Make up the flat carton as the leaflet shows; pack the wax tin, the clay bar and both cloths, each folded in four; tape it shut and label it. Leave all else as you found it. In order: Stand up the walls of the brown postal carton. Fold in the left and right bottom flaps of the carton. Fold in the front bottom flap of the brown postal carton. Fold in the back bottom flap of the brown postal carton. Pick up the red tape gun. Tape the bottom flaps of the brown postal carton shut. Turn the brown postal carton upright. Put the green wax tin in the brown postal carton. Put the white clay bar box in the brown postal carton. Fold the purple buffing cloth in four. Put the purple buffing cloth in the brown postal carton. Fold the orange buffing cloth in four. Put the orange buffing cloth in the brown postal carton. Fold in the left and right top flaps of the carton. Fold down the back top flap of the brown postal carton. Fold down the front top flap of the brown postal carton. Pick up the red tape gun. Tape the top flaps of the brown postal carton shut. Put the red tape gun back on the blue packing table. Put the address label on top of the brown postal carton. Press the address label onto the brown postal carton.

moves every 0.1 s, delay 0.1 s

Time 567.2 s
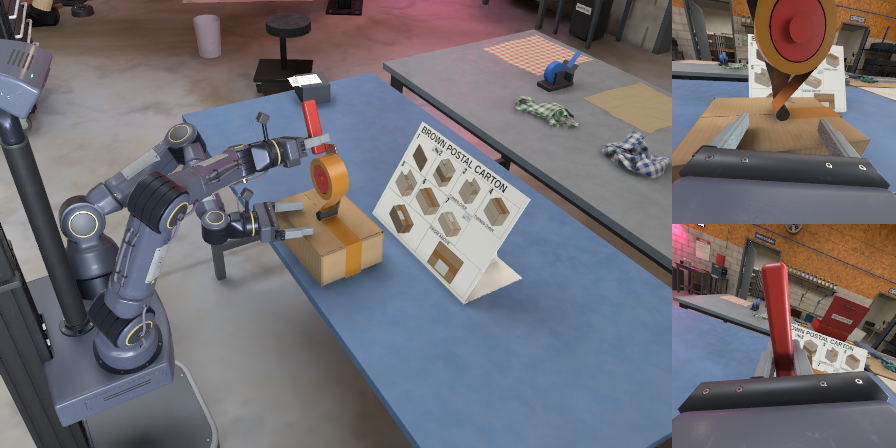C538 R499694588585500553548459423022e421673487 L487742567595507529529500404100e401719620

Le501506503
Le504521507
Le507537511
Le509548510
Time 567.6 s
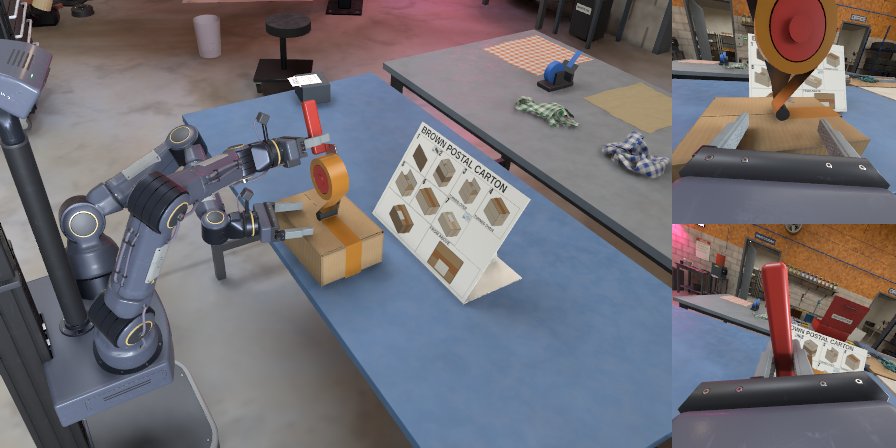C538 R499694587585500553548459423022e421673487 L487742567595508529529500404100e402722621

Le509549505
Le507549503
Le506548499
Le505551496
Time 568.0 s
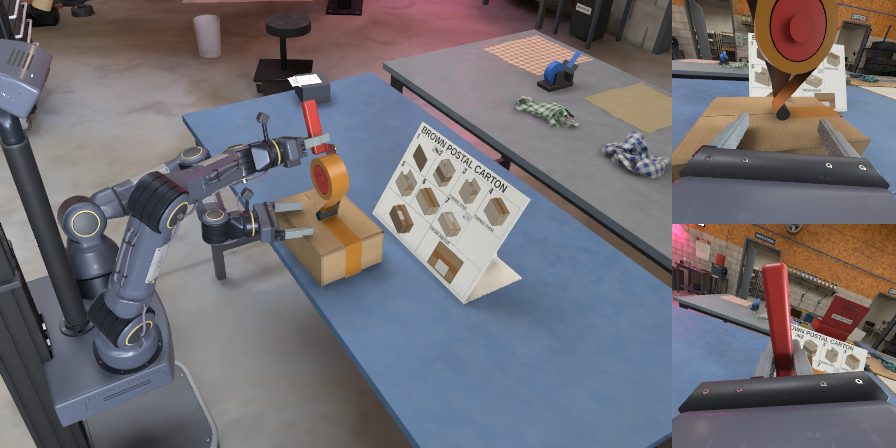C538 R499694588585500553548459423022e421673487 L487742567595508529529500404100e405742623

Re505501499 Le504549491
Le503547488
L499498500e502546484
L499499500e501546481
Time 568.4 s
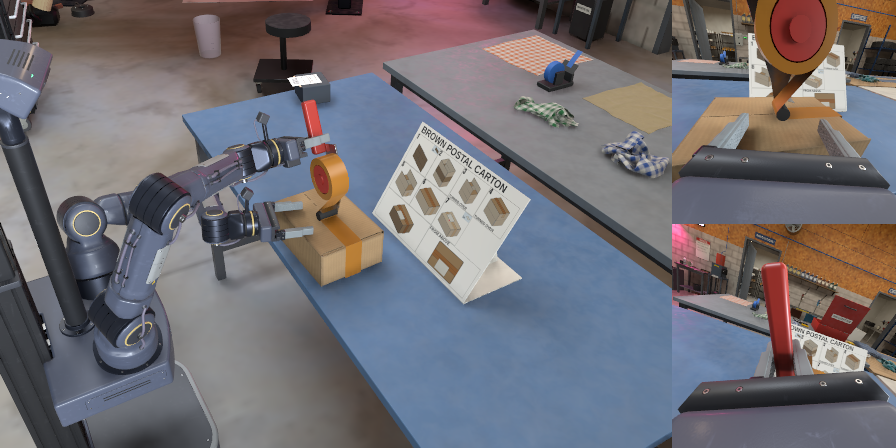C538 R499694587585500553548459423022e422673486 L487742567595508529529500404100e407761620

Le500534484
hold
hold
hold
